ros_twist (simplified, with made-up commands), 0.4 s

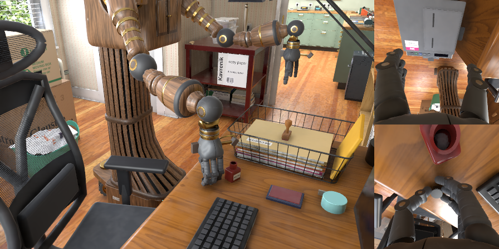R 605 -533 20, 2 -2 -100, 74 -67 3, 19, tips 0 -20 145, 23 6 147, 0 17 146, -23 15 147. L 699 237 168, 0 0 -100, 0 -100 0, 126, tips 0 76 145, 23 -74 147, 0 -74 147, -23 -74 147. Camera 906 -1274 572, -41 81 -42, 89 45 0

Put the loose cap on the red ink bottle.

right_twist: {linear: {x: 0.000, y: 0.000, z: 0.000}, angular: {x: 0.00, y: 0.00, z: 0.00}}
right_gripper: {position: 0.003}
right_thumb: {thumb_x: 0.000, thumb_y: 0.005, thumb_z: -0.003}
right_index: {index_x: 0.000, index_y: -0.003, index_z: 0.000}
right_middle: {middle_x: 0.000, middle_y: -0.002, middle_z: 0.000}
right_ring: {ring_x: 0.000, ring_y: -0.002, ring_z: 0.000}
left_twist: {linear: {x: 0.000, y: 0.000, z: 0.000}, angular: {x: 0.00, y: 0.00, z: 0.00}}
left_gripper: {position: 0.126}
left_thumb: {thumb_x: 0.000, thumb_y: 0.000, thumb_z: 0.000}
left_index: {index_x: 0.000, index_y: 0.000, index_z: 0.000}
left_middle: {middle_x: 0.000, middle_y: 0.000, middle_z: 0.000}
left_ring: {ring_x: 0.000, ring_y: 0.000, ring_z: 0.000}
